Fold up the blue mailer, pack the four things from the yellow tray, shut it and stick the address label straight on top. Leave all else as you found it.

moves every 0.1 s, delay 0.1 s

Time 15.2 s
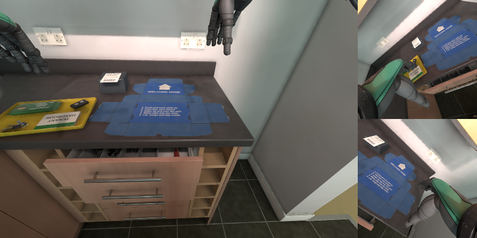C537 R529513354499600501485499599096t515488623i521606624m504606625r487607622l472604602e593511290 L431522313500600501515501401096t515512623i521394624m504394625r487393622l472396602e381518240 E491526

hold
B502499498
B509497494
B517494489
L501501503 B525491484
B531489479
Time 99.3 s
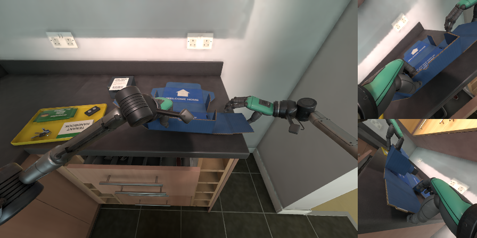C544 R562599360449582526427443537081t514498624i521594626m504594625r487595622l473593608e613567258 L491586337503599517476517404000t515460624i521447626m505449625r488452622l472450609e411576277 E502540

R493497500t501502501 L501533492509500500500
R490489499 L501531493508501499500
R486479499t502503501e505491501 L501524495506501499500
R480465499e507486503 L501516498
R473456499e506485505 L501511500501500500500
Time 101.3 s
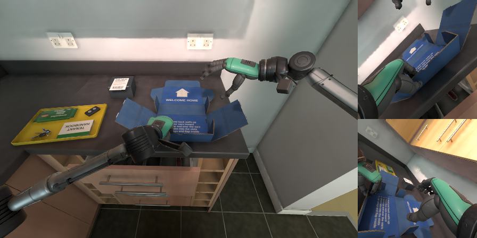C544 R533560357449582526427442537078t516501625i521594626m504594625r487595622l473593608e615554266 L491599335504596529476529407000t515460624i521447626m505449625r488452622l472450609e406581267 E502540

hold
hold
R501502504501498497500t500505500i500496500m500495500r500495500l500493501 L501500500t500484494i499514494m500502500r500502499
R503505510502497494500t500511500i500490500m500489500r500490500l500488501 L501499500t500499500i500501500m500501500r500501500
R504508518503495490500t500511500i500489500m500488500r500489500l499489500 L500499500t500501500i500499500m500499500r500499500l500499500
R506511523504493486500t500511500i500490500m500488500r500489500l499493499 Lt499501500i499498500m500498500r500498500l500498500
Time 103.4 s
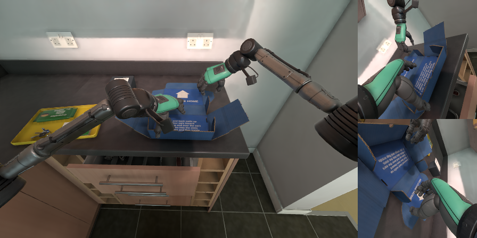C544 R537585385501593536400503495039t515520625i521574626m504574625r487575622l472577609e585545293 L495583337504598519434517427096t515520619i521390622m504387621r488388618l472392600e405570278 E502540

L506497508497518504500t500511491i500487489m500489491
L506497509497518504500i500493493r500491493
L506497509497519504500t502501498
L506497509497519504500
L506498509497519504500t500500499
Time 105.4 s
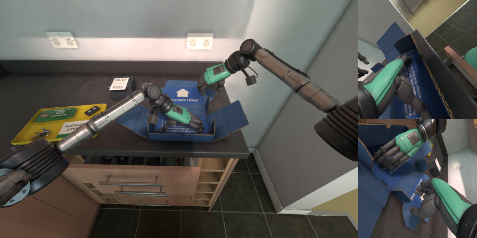C544 R537585385501593536400503495039t515520625i521574626m504574625r487575622l472577609e584545294 L503609348497600505400497500096t515536606i521370607m504369607r488369605l470377586e423570289 E502540

hold
Lm500502503
hold
Lm499502504
R501500501 Li499501501
R501502501t500503500i500496500m500497500r500496500l500497500 L501507499
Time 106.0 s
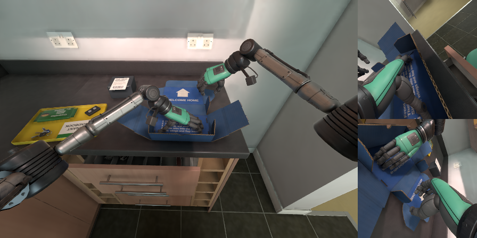C544 R537585385501593536400503495039t515520625i521574626m504574625r487575622l472577609e585545294 L503610348500600505400499500096t515536606i521370606m504368607r488369605l470377586e423571289 E502540

R501509502t500505500i500494500m500495500r500494500l500495500 L501510499m499503504
R501518502t500505500i500493500m500495500r500494500l500495500 L501513499i500501501
R501522502t500505500i500493500m500495500r500494500l500495500 L500513500
R500521502t500505500i500493500m500495500r500494500l500495500 Lm501507505
R500514502t500505500i500493500m500495500r500494500l500495500 Lt500499501m501508506
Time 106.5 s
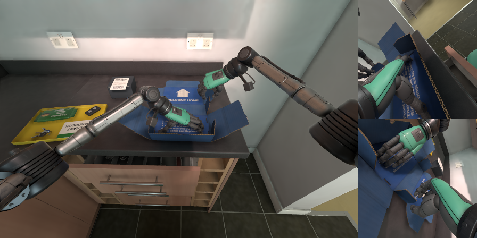C544 R538591386501593536400503495025t515526625i521565626m504568626r487567622l472570609e584548294 L503611348501600506400501500096t515537605i521370607m503365606r488369605l470377586e423571289 E502540

Rt500505500i500493500m500495500r500494500l500495500 Lm501509506
Rt499505500i500493500m500495500r500494500l500495500 L499512499t500499502m501510507
R501501501t499505500i500493500m499494500r500494500l500495500 Lm501511507
R501501501500501500500t500505500i500493500m499494500r500494500l500495500 Lm501512507
Rt500506500m500494500r500494499l501495500 Lm501513507
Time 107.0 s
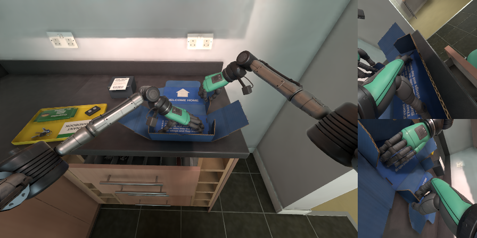C544 R537594386501593536400503495008t515534625i521554626m504559626r487557622l472562609e583549294 L503610348500600506400500500096t515537606i521370607m503365606r488369605l470377586e423571289 E502540

R501501502500500500500t500506500m500494500r500495499l501495500 Lt500499501
Rt500501499m500494499l500495500 Li501501501m501514507
Rt501511496i499492497m500498498r500494500l500491500 Lm502515508
Rt502521492i498487495m501498498
Rt503528488i498484493m501497497 Lm502516508
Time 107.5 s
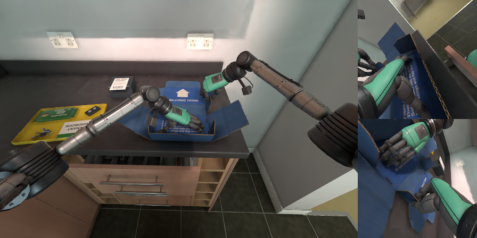C544 R537594386501593536400503495000t515536625i521550626m504551624r487549622l472552610e583549294 L503610348500600506400500500096t515537606i521370607m504366606r488369605l470377586e423571289 E502540

Lm502517508
Rt503525489i499482492 Lt500498501
R501499501i499480492m500496499 Lm502518508
R500495496 Lt500498502
R499490490501500500500 Li500501500m502519508
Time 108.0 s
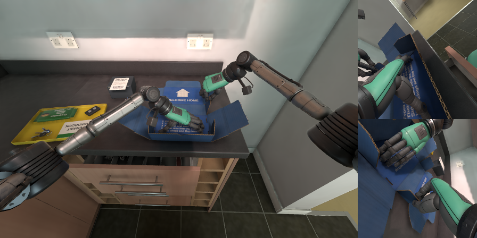C544 R537594386501593536400503495000t515539624i520552626m505551624r487546621l473549609e583549294 L504610348501600506400501500096t515537605i521370607m504367606r488369605l470377586e423571289 E502540

R499488484504500500500 Lm502519509
R499488481506500500500
R499491481508500500500e529502483 Lm501520509
R499495483508500500500
R499499486508500500500 Lt499497502
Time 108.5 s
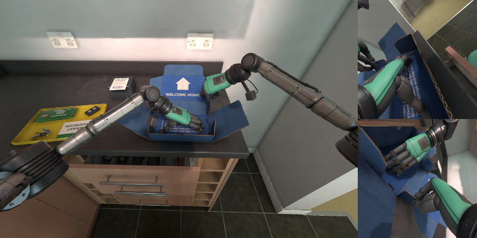C544 R537589378502589545400504496000t515539624i519551626m504551624r487546621l473549609e595551287 L504610348501600506400501500096t515537606i522371607m505368606r488369605l470377585e423571288 E502540

R499500487508500500500 Lm501521510
R499501488508499500500t502524490m500496498 Lt499497503i499500501
R499501488508499500500
R499503488508500500500 Li499500500m500521510
R499504486507500500500 Lm500522510
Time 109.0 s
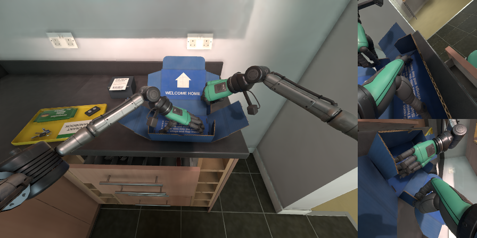C544 R536589373502581559400505496000t515538624i519551626m504551624r487546621l473549609e604553279 L504610348501600506400501501096t515537606i521370607m505368607r488369605l470376585e423571288 E502540

R498506484
R499507483498500500500
R499506488 Lm500523510
hold
Lt500497502i501499500
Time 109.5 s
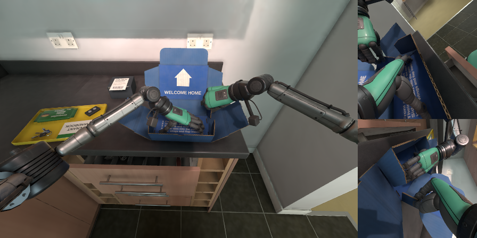C544 R536591367502579562400505497000t514538624i519551626m504551624r487546621l473549609e609555274 L504610348501600506400501501096t515537606i521371607m504368607r488369605l470376585e423571289 E502540

hold
Lm500524510
R500504498497500499500 Lt501497503
R499505495494500500500
R499507492492500500500 Li500501500m500524510
R499509491490500500500
R499510491489500500500
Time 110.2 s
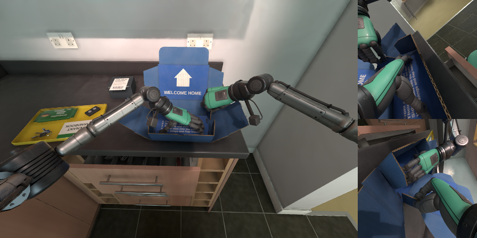C544 R536591365502582558400504497000t514538624i519551626m504551624r487546621l473549609e609554274 L504610348501600506400501501096t515537606i521370607m504369607r488369605l470376585e423571289 E502540

R499512491489500500500r501497499
R500513491489500500500 Lm501525510
R500515492489500500500
R500512495492501500500i500484493m500497498r502494497 Lm501525511
R500509498495501499500
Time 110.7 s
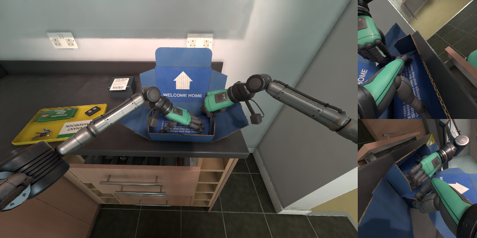C544 R535595360501589545400503496000t513538624i519550625m504550623r487549623l473549609e608555276 L504610348501600506400501501096t515537606i521370607m504369607r488369605l470376585e423571289 E502540

hold
Lm501525510
R501505501498500500500
Lt502497502
hold
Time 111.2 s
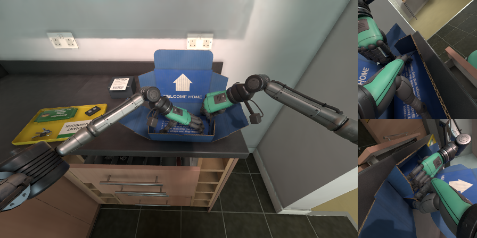C544 R535596359502591542400504496000t513537624i520550625m504550623r488549622l473549609e607555276 L504610348501600506400501501096t515536606i521370607m504369608r488369605l470376585e423571289 E502540

Rt505525489i499485493m500498499 L495513500t501495504i500503503m501517509r500503503l501503504
R501506501 L495510500t500491507i500508507m500513509r500509507l502508509
R501507501 L496506500t500488510i500511510m500514511r500512510l502511511
L498502500i500513510m500516511r500512509l501511510
L499499501t500490507i500517511m500518511r500512508l500512509
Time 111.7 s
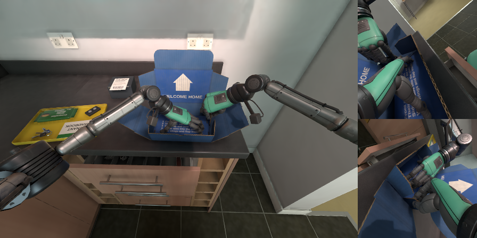C544 R535596359501591542400503496000t514538624i521550626m504550623r488548622l473549609e607555276 L504609348500600506400500501096t515531611i521374612m504369612r488379613l472386595e423571289 E502540

L496493501t501492505i500519511m500520511r500513507l500510507
L493486501t500494503i500518509m500519509r500513505l500510506
L492481501t500495503i500518506m500518507r500512502l501508505
L494476502t500495503i500513502m500514503r500510501l501508504
L493474502t500493504i500509500m500511501r500512500l501510504
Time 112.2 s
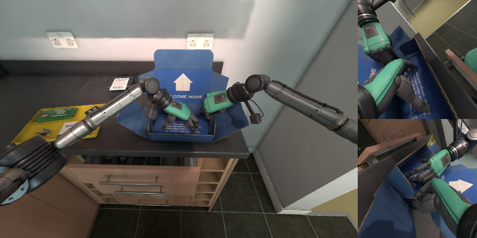C544 R535596359501591542400503496000t514538624i521550626m504550623r488548622l473549609e607555276 L502602347497600505400497500096t515519619i521400626m504394625r488399621l472402606e423568290 E502540

Rt505525490i498485494r501494497 L492475501t500493504i500510500m500511500r500513500l500511503
L491475501501501500500t500490503i500512500m500512500r500512500l500511502
L490477501t500488502i500512500m500512500r500512500l500511500
Ri497487495 L485481502502502500500t500491501i500512500m500512500r500512500l500509500
L480487502503503500500t500490500i500510500m500512500r500506500l500503500
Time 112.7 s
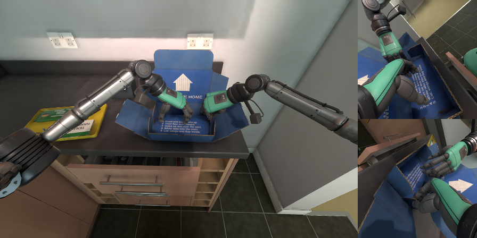C544 R535596359501591542400503496000t514537625i523549625m504550623r487548622l473549609e607555276 L497590348496600506400496501073t515504624i521418625m504413625r488419622l473421609e420564292 E502540

L477490502503503499500t500488500i500505500m500511500r500505500l500502500
Rt505526489i495489496m500499500 L476491502503503499500t500488500i500503500m500505500
L476493502504504499500t500488500m500504500
L476494502504504499500t500488500
Rt506525490i498485494m501498499 L475495501504504499500t500495500i500504500m500503500
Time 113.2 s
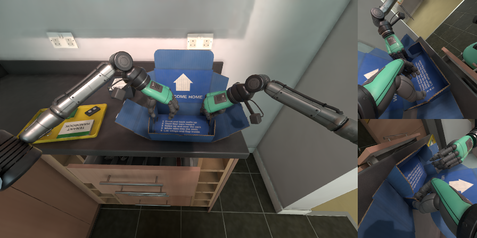C544 R535596359501591542400503496000t514538624i521551626m504551623r487548622l473549609e607555276 L486585349498599514400497507046t515487625i521426625m504426625r488425622l473424609e412562289 E502540

L476496501504504499500t501487498i500508498m500504499
L481497501503503500500t500497500i500499500m500499500
L487498502502502500500m500498500
L490498502502502500500
L491498501i500499500
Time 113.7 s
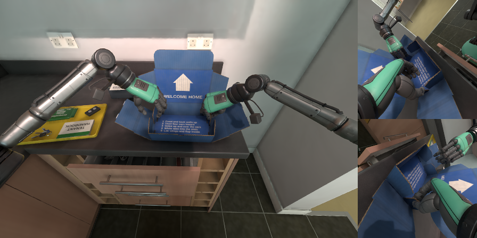C544 R535596359501591542400503496000t514538624i522550626m505551623r487548622l473549609e607555276 L476583349500598519401498512037t515479624i521427625m504427625r488426622l473424609e406561284 E502540

L494499501501501500500
hold
hold
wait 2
Rt507525490m500497499r502493496 L501512500t500497500i500502500m500502500r500503500l500502500
L501523499t500495500i500505500m500504500r500505500l500504500e497505495
